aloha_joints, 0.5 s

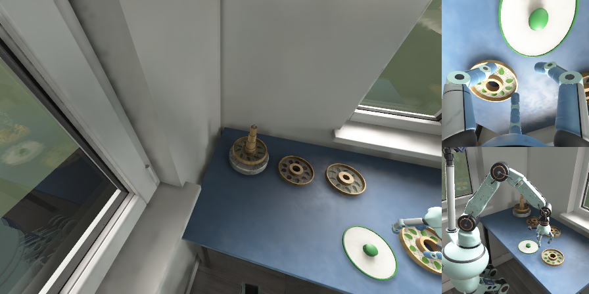R joints 41 21 107 11 44 -69, 337 -302 865, 0 1 -100, 93 37 0, 74, tips 0 -44 147, 39 23 146, -39 22 146. Torso joints 190. Base. Camera 53 229 1437, 64 16 -75, 24 -97 0
[0.710, 0.372, 1.870, 0.184, 0.770, -1.210, 0.52, 0.000, -0.044, 0.147, 0.039, 0.023, 0.146, -0.039, 0.022, 0.146, 0.190, 0.000, 0.000, 0.000]

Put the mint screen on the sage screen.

[0.896, 0.515, 1.738, 0.204, 0.786, -1.275, 0.51, 0.000, -0.044, 0.147, 0.039, 0.023, 0.146, -0.039, 0.023, 0.147, 0.190, 0.000, 0.000, 0.000]
